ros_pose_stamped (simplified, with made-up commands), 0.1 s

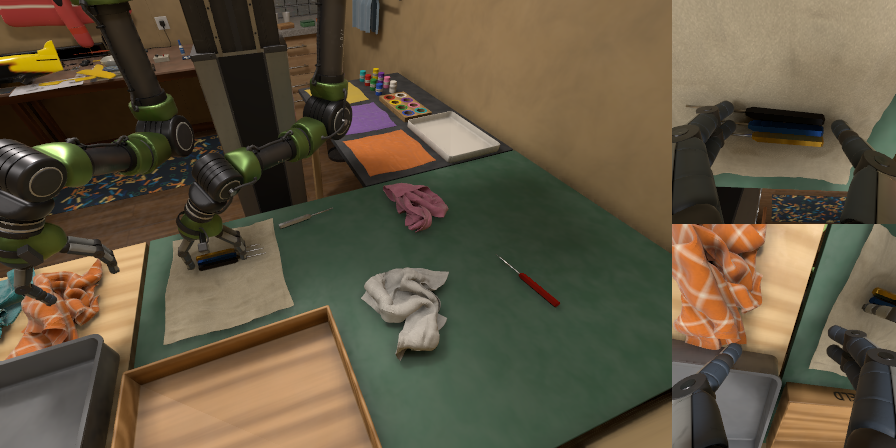R 399 -378 132, -3 8 -100, -41 91 9, 95, tips 0 -56 146, 12 55 147, -12 55 146. L 318 -156 30, 0 0 -100, 5 -100 0, 107, tips 0 63 145, 12 -62 147, -12 -62 147. Base. Camera 857 31 600, -70 15 -70, 25 97 -4
right_pose: {position: {x: 0.3986, y: -0.3782, z: 0.1319}, orientation: {x: 0.212, y: -0.976, z: -0.042, w: 0.008}}
right_gripper: {position: 0.0949}
right_thumb: {thumb_x: 0.0000, thumb_y: -0.0565, thumb_z: 0.1459}
right_index: {index_x: 0.0115, index_y: 0.0555, index_z: 0.1467}
right_middle: {middle_x: -0.0115, middle_y: 0.0555, middle_z: 0.1463}
left_pose: {position: {x: 0.3182, y: -0.1557, z: 0.0303}, orientation: {x: 1.000, y: 0.026, z: -0.002, w: 0.000}}
left_gripper: {position: 0.1072}
left_thumb: {thumb_x: 0.0000, thumb_y: 0.0626, thumb_z: 0.1455}
left_index: {index_x: 0.0115, index_y: -0.0620, index_z: 0.1466}
left_middle: {middle_x: -0.0115, middle_y: -0.0615, middle_z: 0.1466}
base: {forward: 0.0000, left: 0.0000, turn_left: 0.000}

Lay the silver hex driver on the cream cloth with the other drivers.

right_pose: {position: {x: 0.3985, y: -0.3780, z: 0.1320}, orientation: {x: 0.212, y: -0.976, z: -0.042, w: 0.008}}
right_gripper: {position: 0.0948}
right_thumb: {thumb_x: 0.0000, thumb_y: -0.0564, thumb_z: 0.1459}
right_index: {index_x: 0.0115, index_y: 0.0554, index_z: 0.1468}
right_middle: {middle_x: -0.0115, middle_y: 0.0551, middle_z: 0.1463}
left_pose: {position: {x: 0.3180, y: -0.1555, z: 0.0413}, orientation: {x: 1.000, y: 0.026, z: -0.002, w: 0.000}}
left_thumb: {thumb_x: 0.0000, thumb_y: 0.0629, thumb_z: 0.1454}
left_index: {index_x: 0.0115, index_y: -0.0628, index_z: 0.1467}
